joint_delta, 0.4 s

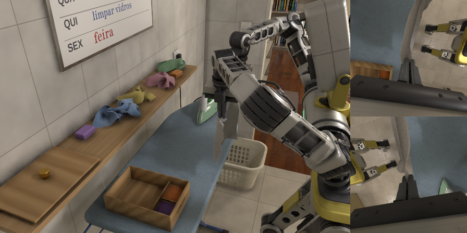R joints 148 32 -122 105 -40 79 -30, 366 -106 1156, 1 12 -99, 100 -7 0, 2. L joints 136 29 -109 100 -45 83 148, 377 69 1158, -2 -15 -99, -100 9 1, 2. Torso joints 405. Base. Camera 236 941 1653, 30 -81 -50, -94 -33 -2

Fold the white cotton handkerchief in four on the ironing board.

R497532513597473458556501 L508525492602484451549502
